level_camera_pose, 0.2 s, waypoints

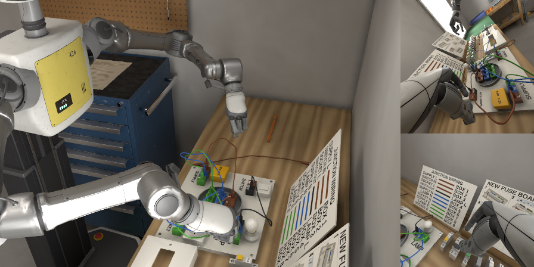R 26 725 662, 6 93 36, 99 -1 -14, 14, tips 15 29 134, 16 72 136, 7 47 80, -11 43 71. L 99 802 1182, 6 100 -7, -13 8 99, 7, tips 17 -34 122, 18 -67 123, 7 -47 80, -11 -43 71. Base. Camera 966, -2 56 83, 100 3 0
R507681415506593536599499486014t500500500i500500500m500500500r500500500 L525700546506600493487508599007t500500500i500500500m500500500r500500500 B500500500

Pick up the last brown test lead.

R507681415506593536599500486014 L526709556504600496484504599007i499500500m500500501
